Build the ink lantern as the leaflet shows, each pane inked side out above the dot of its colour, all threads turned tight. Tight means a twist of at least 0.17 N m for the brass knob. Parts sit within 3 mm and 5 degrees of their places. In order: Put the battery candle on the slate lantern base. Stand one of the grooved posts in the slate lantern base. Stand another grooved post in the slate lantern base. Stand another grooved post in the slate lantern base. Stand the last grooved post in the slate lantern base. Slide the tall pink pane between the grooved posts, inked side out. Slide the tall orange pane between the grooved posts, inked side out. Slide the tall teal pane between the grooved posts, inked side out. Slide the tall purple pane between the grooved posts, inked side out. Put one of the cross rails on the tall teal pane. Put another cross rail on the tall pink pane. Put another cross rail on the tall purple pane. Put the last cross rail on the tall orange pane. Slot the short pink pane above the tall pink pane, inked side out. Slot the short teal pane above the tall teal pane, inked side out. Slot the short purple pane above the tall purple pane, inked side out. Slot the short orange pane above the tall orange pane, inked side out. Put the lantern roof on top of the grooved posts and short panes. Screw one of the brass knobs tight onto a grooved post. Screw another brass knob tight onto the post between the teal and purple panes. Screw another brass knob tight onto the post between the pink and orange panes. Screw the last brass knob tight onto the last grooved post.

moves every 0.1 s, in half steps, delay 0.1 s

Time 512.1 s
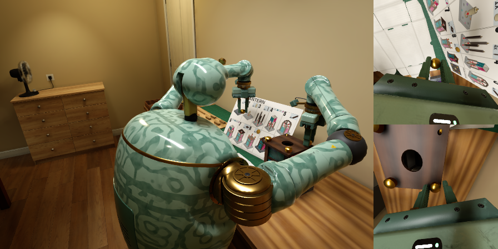C522 R613611453499600500554501584034e599580386 L568606538500600499600499492024e498557523

R497498497501378498500e501500498
R499498497502378501500e501498498
R499498497502380501500e501500498
R499498497500380500500e500496500
R499498497500378500500e499500497
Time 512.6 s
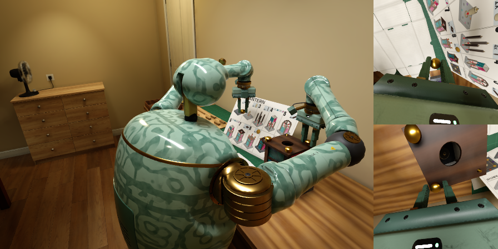C522 R613611452500600499448500586034e599579386 L568606538500600499600499492024e498557523

R498498499502378501500e501500498
R500500500502380501500e501502498
R501498498502386501482e501502498
R499498497502428501500
hold
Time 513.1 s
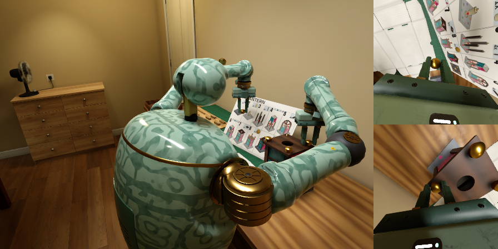C522 R613611452500600499400500497024e599580385 L568606538500600499600499492024e498557523

R500498500500496500500
R500498500500508500500
R498498499500550500490
R498498499498596499500
R498498499498616499500
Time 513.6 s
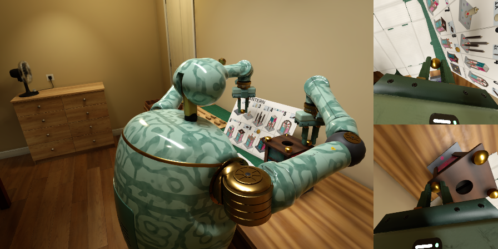C522 R613611452500600499401500516023e599577385 L568606538500600499600499492024e498557523

R498498499498620499500
R498498499498622499500
R500498500498622499500
R500498500498622499500
R500498500498622499500
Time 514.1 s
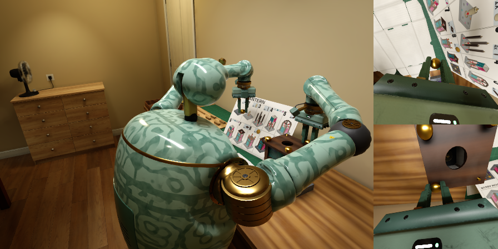C522 R613611453499600500482500598023e598568383 L568606538500600499600499492024e498557523

R500498500498620499500
R500500500498622499500
R500500500498620499500e487462499
R500500500498620499500
R501500498497620501500
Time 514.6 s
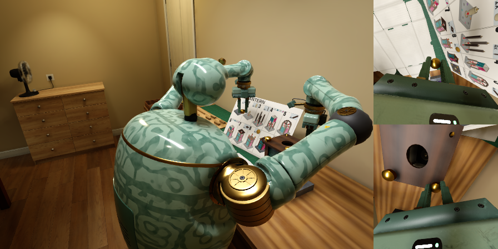C522 R613611453499600501574500568023e596559382 L568606538500600499600499492024e498557523

R501500498497622501500e490480502
R503500499498620499500e494488504
R503500499498622499500e498498499
R503500499498622499500e499500497
R501500498498620499500e499498502
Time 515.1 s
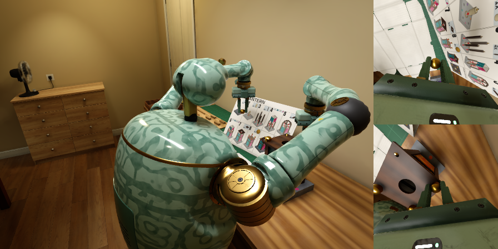C522 R613611453500600501593500463023e594556382 L568606538501600499600499492024e498557523

R502500496498620499500e497494501
R502500496500620500500e501498498
R502500496498620499500e503504499
R502500496498622499500e504506502
R502500496498622499500
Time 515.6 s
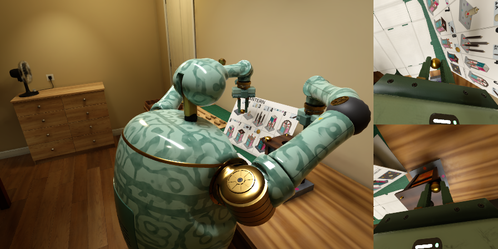C522 R613611453500600501507501400023e594555382 L568606538500600499600499492024e498557523

R502500496498612499500
R501500498498570499500
R501500498498526499500
hold
hold
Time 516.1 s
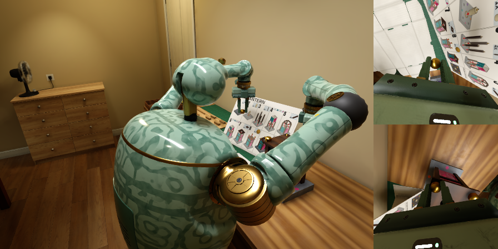C522 R613611453501600500445501417023e592552383 L568606538500600499600499492024e498557523

R501500498500450500511
R501500498500400500500
R501500498500380500500
R500498500502378501500
R499498502502378501500
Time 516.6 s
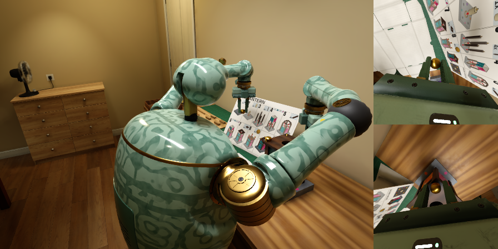C522 R613611452500600501522501402034e596559382 L568606538500600499600499492024e498557523

R500498500500378500500
R498500499500380500500
R497500501502380501500
R497500501502378501500
R498498499501380498500
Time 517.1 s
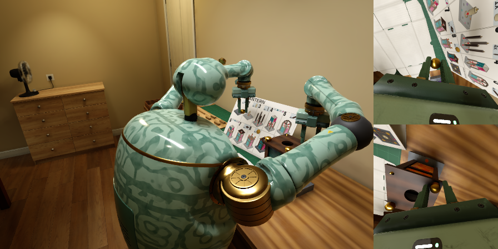C522 R613611453499600501594501466034e599569382 L568606538500600499600499492024e498557523

R496498498501378498500
R496498500500378500500
R497500501500378500500
R498500499502378501500
R499500497502380501500
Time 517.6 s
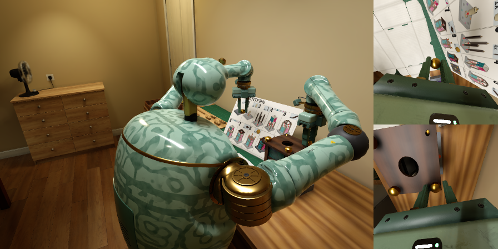C522 R613611453499600500563501578034e599577385 L568606538500600499600499492024e498557523

R499498497501380498500e499518506
R498498499501380498500e498506504
R498498499500380500500e498498499
R499498497502380501500e501500498
R499500497502380501500e502500496
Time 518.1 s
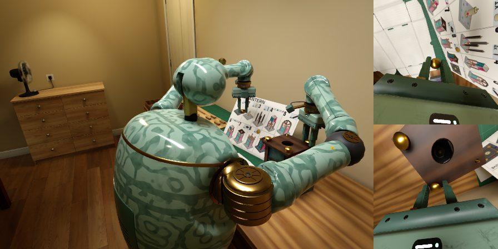C522 R613611453499600499468501595034e599579386 L568606538500600499600499492024e498557523

R499500497502378501500e501500498
R499498497502378501500e501498498
R499498497503380499500e503502499
R501498498503388499482e503500499
R500498500500430500500
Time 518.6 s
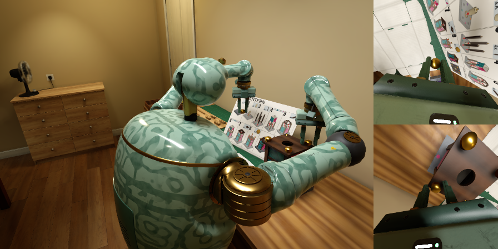C522 R613611452500600500401500513034e599580385 L568606538500600499600499492024e498557523

R498498499500472500500
hold
R498498499500508500500
R498498499500550500500
R498498499500596500490
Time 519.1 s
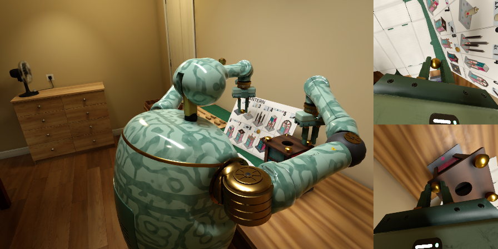C522 R613611452501600499400501506024e599579385 L568606538500600499600499492024e498557523

R498498499500618500500
R500498500498622499500
R500500500497622501500
R500500500498620499500
R500500500498620499500
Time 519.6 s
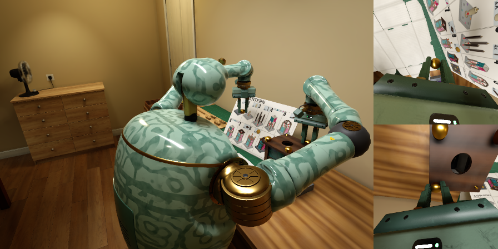C522 R613611453500600499460501592024e599569383 L568606538500600499600499492024e498557523

R500500500498620499500
R500500500498622499500
R501500498498622499500
R501500498498620499500
R503500499498620499500e486462502 Le500500500
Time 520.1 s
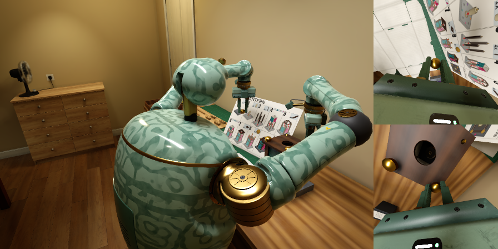C522 R613611453499600500557500582024e597561382 L568606538500600499600499492024e498557523

R503500499497622501500
R503500499497622501500e488478501
R501500498498622499500e499496502
R502500496498620499500e502500501
R502500496497620501500e498498499
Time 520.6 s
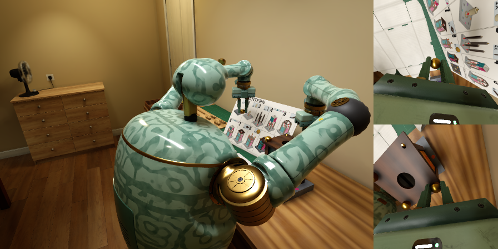C522 R613611453500600501599500485024e595556382 L568606538500600499600499492024e498557523

R502500496497622501500e498498504
R501500498498620499500e497496501
R501500498498620499500e496494498
R500500496498620499500e502502496
R499500497498622499500e503504499
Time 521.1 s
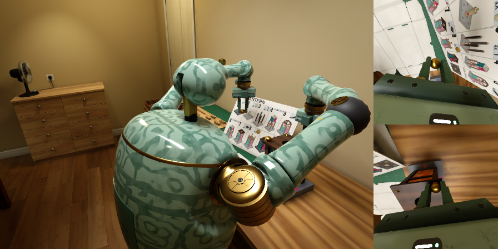C522 R613611453500600501530501405024e594555382 L568606538500600499600499492024e498557523

R499500497498622499500
R499500497498612499500e495492502
R499500497498570499500
R499500497498526499500
hold
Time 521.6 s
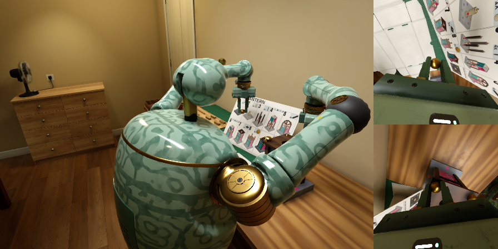C522 R613611452501600501446501416024e594554382 L568606538500600499600499492024e498557523

hold
R500500500500450500510
R500500500500400500500
R500500500500380500500
R500498500500378500500
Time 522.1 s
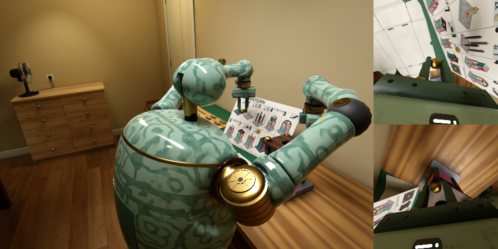C522 R613611452501600501489501401034e596559382 L568606538500600499600499492024e498557523

R498498499502378501500
R498498499502378501500
R498500499500380500500
R497500501500378500500
R497498501500378500500
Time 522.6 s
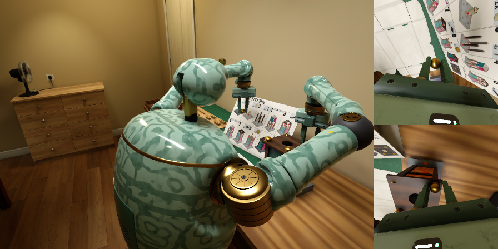C522 R613611452500600501585501447034e599568382 L568606538500600499600499492024e498557523

R498498499500380500500
R498500499502380501500
R498500499502380501500
R498500499501380498500
R498498499501378498500
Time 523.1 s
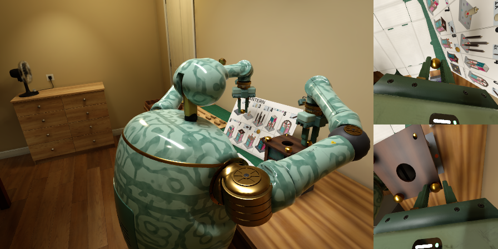C522 R613611453499600500585501553034e599577384 L568606538500600499600499492024e498557523

R498498499502380501500
R498500499502380501500e498510504
R498500499501380498500e500498500
R499498497501380498500e500496500
R499498497502380501500e501500498
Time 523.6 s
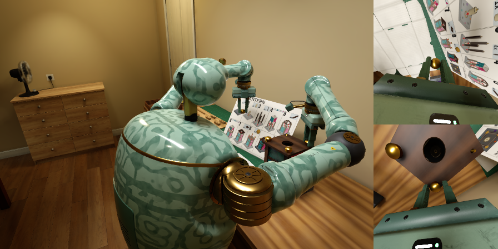C522 R613611453500600499489501599034e599580386 L568606538500600499600499492024e498557523

R499498497502380501500e501498498
R499500497502378501500e501500498
R498498499500378500500e499498497
R500498500500378500500e499498497
R500498500502380501500e501504498
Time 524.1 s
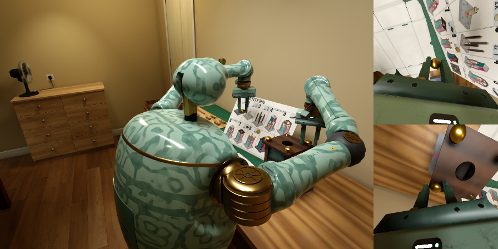C522 R613611452500600499406501533034e599579386 L568606538500600499600499492024e498557523

R501498498502380501500
R501498498502388501482
R498500499500428500500
R498500499501472498500
hold
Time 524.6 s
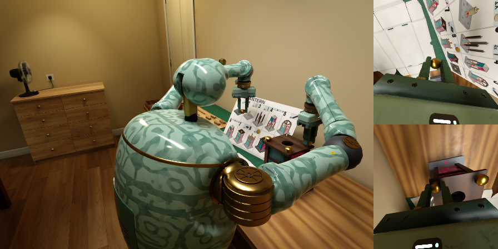C522 R613611452501600500414501448024e599584387 L568606538500600499600499492024e498557523

R501500498500510500500
R500500500500552500500
R498500499500596500500
R499500497500616500500
R498500499498620499500
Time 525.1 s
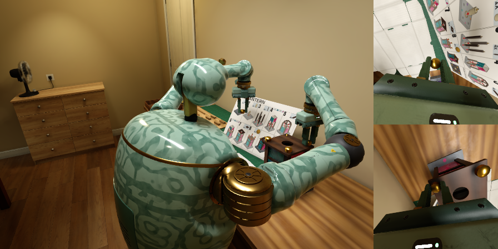C522 R613611452501600500400501493024e599579385 L568606538500600499600499492024e498557523

R500500500497620501500
R500500500498622499500
R500500500498622499500
R500500500498620499500
R500500500498620499500
